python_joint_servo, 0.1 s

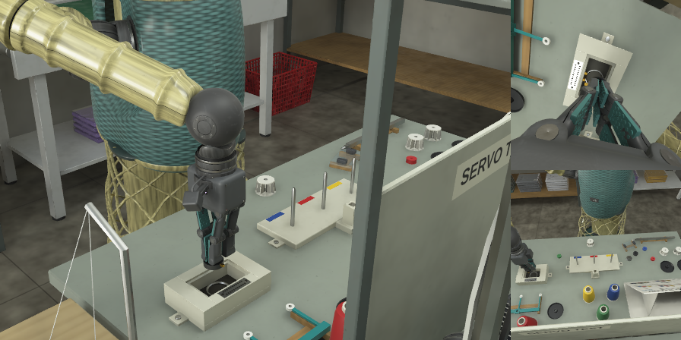R joints 124 32 51 97 118 70 115, 779 -139 92, 0 0 -100, -90 -43 0, 4. Torso joints 468. Camera 1600 -402 675, -83 33 -45, 36 93 1
arm.servo_j([2.167, 0.555, 0.894, 1.694, 2.057, 1.214, 2.003])
arm.gripper.move(0.004)
torso.move(0.468)

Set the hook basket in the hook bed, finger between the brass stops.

arm.servo_j([2.160, 0.544, 0.888, 1.683, 2.055, 1.199, 2.041])
arm.gripper.move(0.000)
